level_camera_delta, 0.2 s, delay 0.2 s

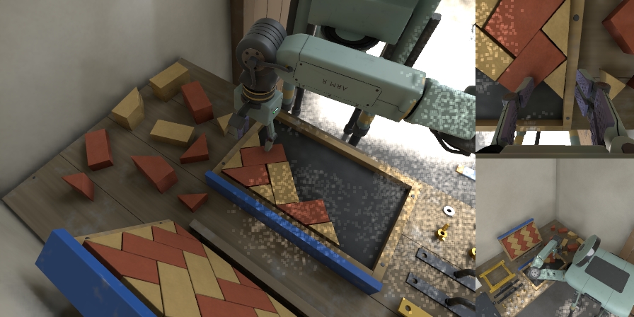R 36 543 406, -1 100 0, -81 -1 59, 64. Base. Camera 1454, -1 84 54, 100 1 0

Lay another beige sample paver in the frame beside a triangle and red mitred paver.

R500492500500500500501 B500500500
